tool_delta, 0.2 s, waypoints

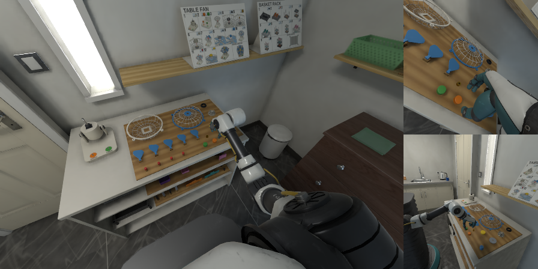R 87 612 562, 0 100 0, -45 0 89, 44, tips 15 17 124, 24 75 125, 6 77 125, -10 40 66, -21 39 60. Base. Head -26 47. Camera 705, 0 74 67, 100 -1 0

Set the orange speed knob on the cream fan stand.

R499500504500500500495t501507499i499496499m500495499r500500500l500500499 B500500500
